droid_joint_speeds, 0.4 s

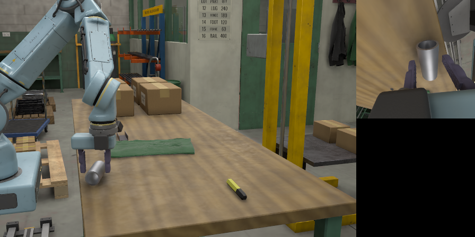R joints -15 40 -64 132 44 50 2, 365 -202 36, 1 0 -100, -96 27 -1, 50. Torso joints 496. Base. Camera 285 -1154 369, 27 94 -21, 96 -27 0

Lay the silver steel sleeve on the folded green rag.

[0.07, 0.04, 0.10, 0.04, 0.12, -0.08, -0.06, 0.64, 0.001, 0.000, 0.000, 0.000]
